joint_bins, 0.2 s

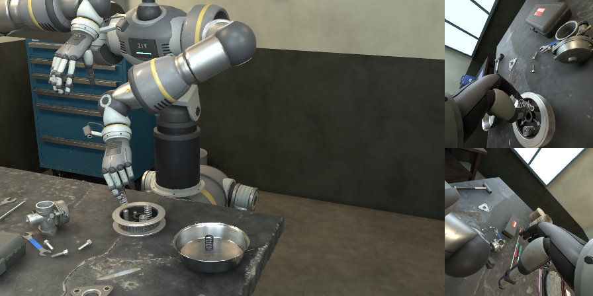R joints 127 21 -81 114 -113 99 -90, 597 33 297, 0 0 -100, 100 0 0, 81, tips 13 -10 103, 18 89 104, 3 90 105, -11 90 102, -24 88 86. L joints -54 147 58 112 51 -81 102, 646 156 76, -8 22 -97, -95 -30 0, 6, tips 12 -27 104, 13 -52 105, 6 -38 52, -8 -37 47, -18 -35 43. Torso joints 155. Camera 1482 700 521, -89 -32 -33, -35 94 2

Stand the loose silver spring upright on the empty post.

128 128 128 127 128 128 128 255 128 128 128 128 128 128 128 128 128 128 128 128 128 128 128 126 128 129 127 127 128 127 0 128 128 128 128 128 128 128 128 128 128 128 128 128 128 128 128
